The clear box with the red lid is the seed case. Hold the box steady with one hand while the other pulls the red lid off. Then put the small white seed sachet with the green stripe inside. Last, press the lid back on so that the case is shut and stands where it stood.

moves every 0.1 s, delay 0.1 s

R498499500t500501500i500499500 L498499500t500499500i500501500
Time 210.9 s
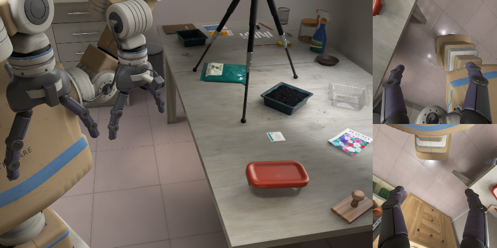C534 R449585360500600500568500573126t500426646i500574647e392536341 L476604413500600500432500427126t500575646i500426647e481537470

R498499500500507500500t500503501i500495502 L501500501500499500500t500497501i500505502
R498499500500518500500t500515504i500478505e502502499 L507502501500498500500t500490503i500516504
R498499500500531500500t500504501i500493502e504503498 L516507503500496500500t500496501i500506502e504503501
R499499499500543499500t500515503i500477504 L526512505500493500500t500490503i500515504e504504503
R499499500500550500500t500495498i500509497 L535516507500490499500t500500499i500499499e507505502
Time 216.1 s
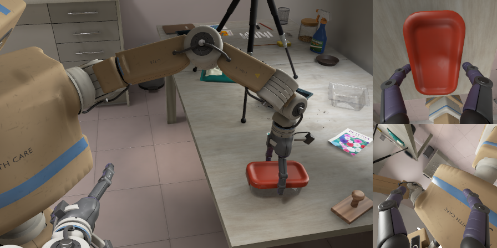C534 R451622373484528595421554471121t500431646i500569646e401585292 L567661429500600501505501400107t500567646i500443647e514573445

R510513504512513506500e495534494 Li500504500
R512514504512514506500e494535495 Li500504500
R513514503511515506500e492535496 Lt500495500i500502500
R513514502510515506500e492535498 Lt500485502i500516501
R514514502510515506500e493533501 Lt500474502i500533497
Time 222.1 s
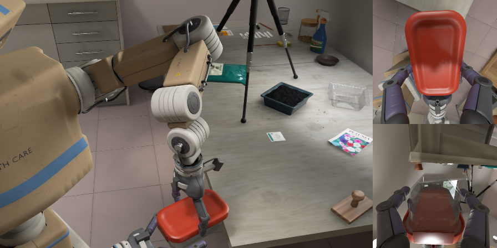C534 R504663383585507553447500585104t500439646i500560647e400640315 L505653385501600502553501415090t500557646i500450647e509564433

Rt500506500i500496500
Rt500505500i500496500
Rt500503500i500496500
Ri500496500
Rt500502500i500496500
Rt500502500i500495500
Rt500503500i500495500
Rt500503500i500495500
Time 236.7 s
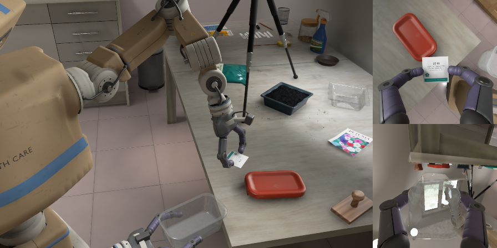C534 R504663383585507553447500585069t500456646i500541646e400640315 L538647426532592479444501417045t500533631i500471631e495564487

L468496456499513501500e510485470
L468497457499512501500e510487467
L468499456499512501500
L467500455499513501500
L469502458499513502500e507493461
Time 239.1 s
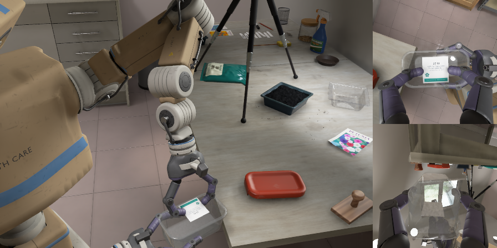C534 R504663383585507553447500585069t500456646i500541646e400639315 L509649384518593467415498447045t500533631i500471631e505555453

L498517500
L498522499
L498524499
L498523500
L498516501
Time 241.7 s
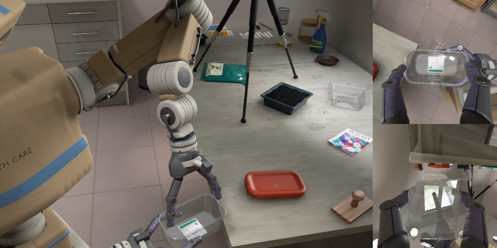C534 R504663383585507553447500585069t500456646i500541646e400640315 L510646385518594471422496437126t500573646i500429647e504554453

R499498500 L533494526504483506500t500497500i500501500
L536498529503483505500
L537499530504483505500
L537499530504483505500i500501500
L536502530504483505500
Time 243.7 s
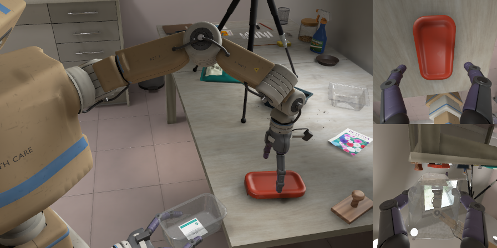C534 R504663383585507553447500585069t500456646i500541646e400639315 L566659429500600499505500400124t500570646i500430646e513571447

hold
L499503500t500495500i500505500
L500508499
L501512499501500499500t500495500i500505500
L501514499501499499500t500497500i500505500
L500514499t500498500i500505500
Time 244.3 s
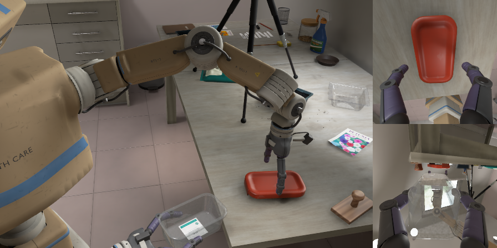C534 R504663383585507553447500585069t500456646i500541646e400639315 L567663429500600500505500400114t500565646i500435647e514574446

L499513500t500498500i500505500
L498511500t500497500i500505500
L498508500t500497500i500505500
L498504500t500497500i500505500
Lt500497500i500505500
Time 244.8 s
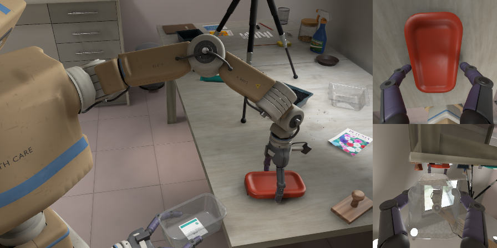C534 R504663383585507553447500585069t500456646i500541646e400639315 L567670429500600501506501400102t500561646i500442647e515578445

Lt500497500i500505500
Lt500497500i500505500
Li500501500
Lt500489501i500518500
Lt500476500i500536496
Lt500466498i500551490
Li500549490
L498497500t500463496i500550488
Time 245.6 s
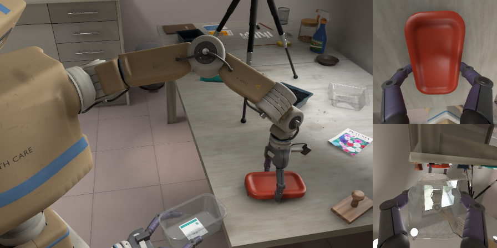C534 R504663383585507553447500585069t500456646i500541646e400639315 L567671429500600501506501400091t500557646i500449647e515578445

L498493500
L498489500
L498487501
L498487501
L498491500
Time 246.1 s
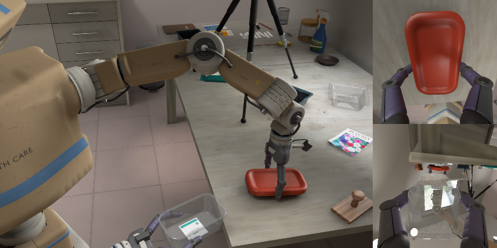C534 R504663383585507553447500585069t500456646i500541646e400639315 L567667429500600500506500400090t500556646i500449647e515576446

hold
hold
hold
L493494497500499500500
L488489493499498500500
L479481488499495500500e496489511
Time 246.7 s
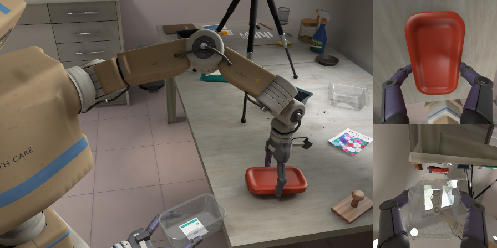C534 R504663383585507553447500585069t500456646i500541646e400639315 L567665428500600500506500400090t500556646i500449647e514575446

L471473482498493500500
L466468478498492500500
L464467477498491500500
L462468476498490500500
L460472474498490500500
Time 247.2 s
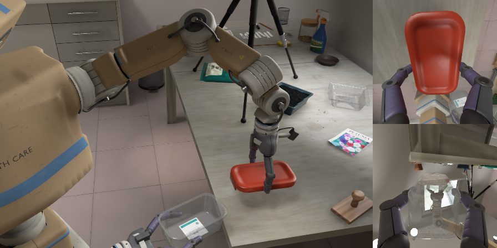C534 R504663383585507553447500585069t500456646i500541646e400639315 L552652418502600497519497402090t500556646i500449647e510565455

L458481472498490500500
L456489471498490501500
L453494469498491501500e500498492
L454497469498491500500
L454499469498491501500
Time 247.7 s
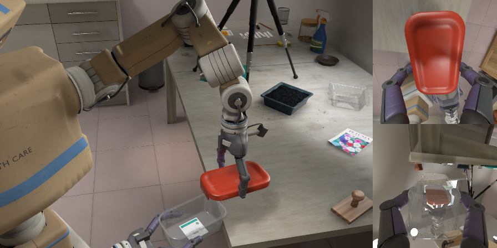C534 R504663383585507553447500585069t500456646i500541646e400639315 L532643405504600494535493407090t500556646i500449647e507559456

L454499470497491501500
L461501474498492501500
L469503480498494501500
L478503486498496501500
L486503492499497500500
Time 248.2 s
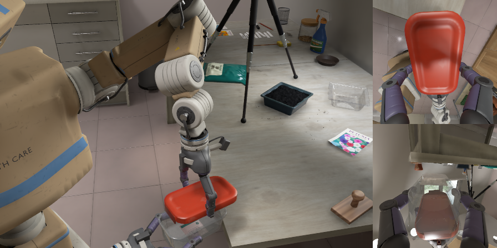C534 R504663383585507553447500585069t500456646i500541646e400639315 L509644388505599491550489414090t500556646i500449647e506556446

L492502496
L496500498
L497499499
hold
hold
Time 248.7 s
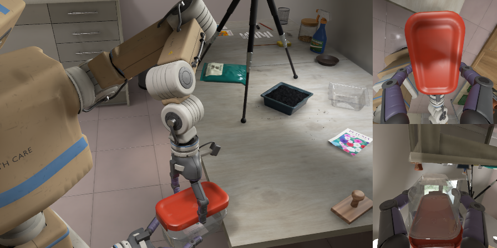C534 R504663383585507553447500585069t500456646i500541646e400639315 L505645386506599490553489416090t500556646i500449647e506556443

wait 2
L500500499500499500500
L501502498500499501500e504507497
L500504499
L499506500
L498506500
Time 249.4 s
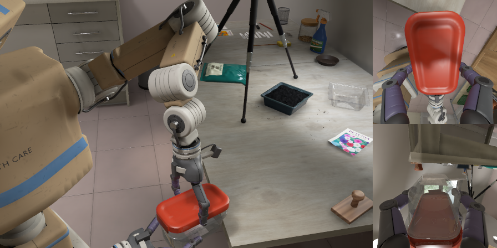C534 R504663383585507553447500585069t500456646i500541646e400640315 L506647385505599490553489416090t500556646i500449647e507558443

L498505500
L499503499
L500501498
L501500497501500500500
L501500497502500501500
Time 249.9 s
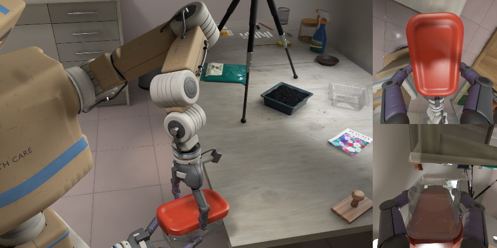C534 R504663383585507553447500585069t500456646i500541646e400640315 L506650385505599490553489416090t500556646i500449647e508559442

L500500497504500502500
L500501498505500503500
L500501499505500503500e502507486
L500501499505500503500e504511487
L498502500
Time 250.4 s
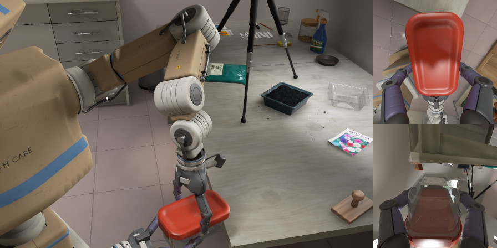C534 R504663382585507553447500585069t500455646i500541646e400639315 L506651384500600498553498415090t500555646i500449646e508560436

L498502501
hold
hold
L498498500
hold
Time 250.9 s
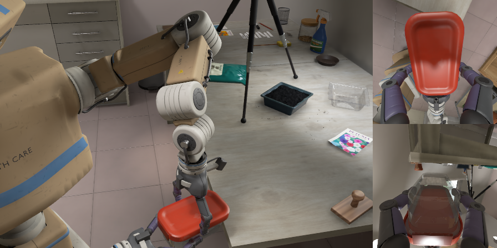C534 R504663383585507553447500585069t500456646i500541646e400639315 L506652384498600500553501415090t500555646i500449646e508562435

hold
R498497500 L499500500
R499496500 L499502500
R499495500 L499504500
R499492500 L498505501
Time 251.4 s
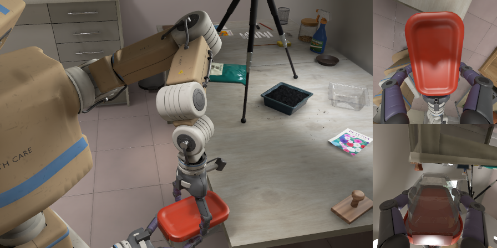C534 R504663383585508553447500585069t500456646i500541646e400639315 L506652384498600500553501415090t500555646i500449646e508562435

R499489501 L498506501
R499487501 L498507501501500500500
R500486501 L498509501
R500486501 L498510501
hold
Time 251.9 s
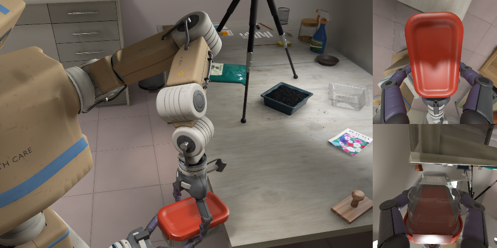C534 R504662382585509553447500585069t500455646i500541646e400639314 L506653384499600500553501415090t500554646i500447646e509562434

L497510502
hold
hold
R500493502t500526496i500462490 L497504502
R500497502t500509500i500486499 L497500502
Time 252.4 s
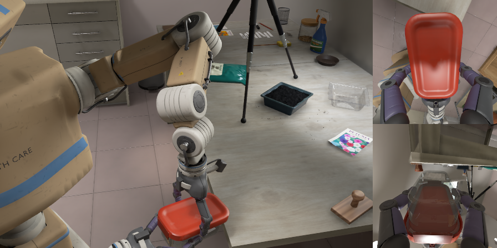C534 R504662382584509553447500585069t500455646i500541646e400639314 L506653384499600500553500415090t500554646i500447645e509562434

R499499501t500499500i500501500 L498501501
Rt500497500i500503500 L498501501
Rt500495500i500505500 L498501500
Rt500495500i500507500 L498499500
Ri500506500 L499497500
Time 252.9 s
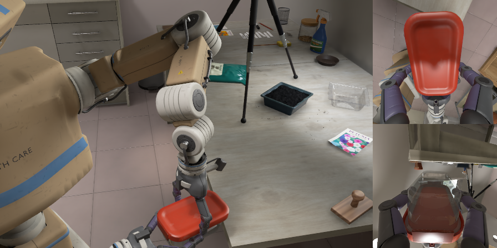C534 R504661383585506553447500585076t500452646i500545647e400639315 L506653384498600500553501415090t500554646i500447646e508562434

Rt500500501i500503500 L499495501
Rt500501500
Rt500502500 L498496500
hold
hold
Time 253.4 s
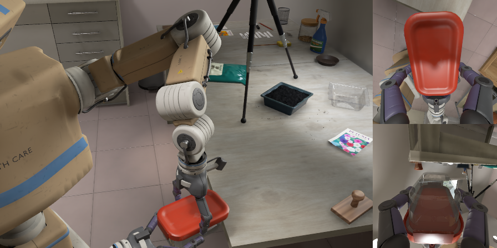C534 R504662383585507553447500585083t500450646i500550647e400639315 L506652384498600501553501415090t500554646i500447646e508561435

hold
Rt500487500i500512500 L502498502
Rt500481500i500520500 L505498504
Rt500483500 L507498506
Rt500490500 L508499507
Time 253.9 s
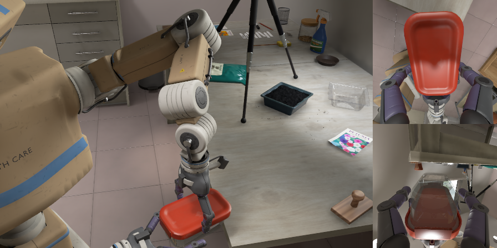C534 R504662383585507553447500585102t500440646i500559647e400639315 L508652385498600501553501415090t500554646i500447646e508561435

R495498498t500495500 L511498508500502499500
R491498495t500497500 L516498511500504499500e503505508
R487498492t500499500 L526498517500508499500e504506513
R485499490 L535499524500511499500e503504516
R484498491 L539499528500512498500e502503517
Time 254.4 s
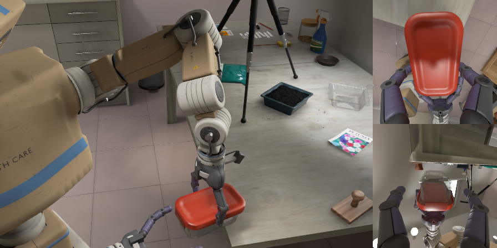C534 R500662380585507553447500585124t500429646i500569647e398640312 L519652392499600501545501411090t500554646i500447646e510563441

R484498491 L540500531500511498500e502504516
R486499492 L541501532501511498500e502505514
R489499494 L541501533501511498500e502506511
R493499497 L541501533500510498500
L542501533500510498500
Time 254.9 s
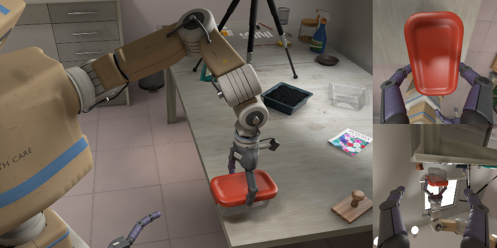C534 R493662376585507553447500585124t500429646i500569647e393640305 L542653409501600501526500404090t500554646i500447646e511565450

L541501533501510497500
L540502533501510497500
L536502530500509498500
L530502524500508498500
L518507514501505498500
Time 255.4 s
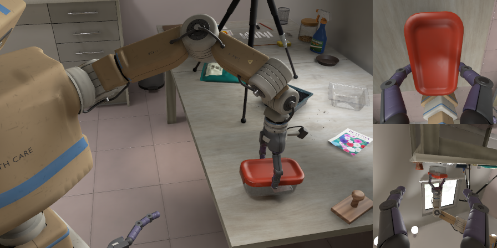C534 R493662376585507553447500585124t500429646i500569647e392640304 L564655426503600500509500400090t500554646i500447646e512568451

L506512505
L500512502
L499507501
L498503500
hold
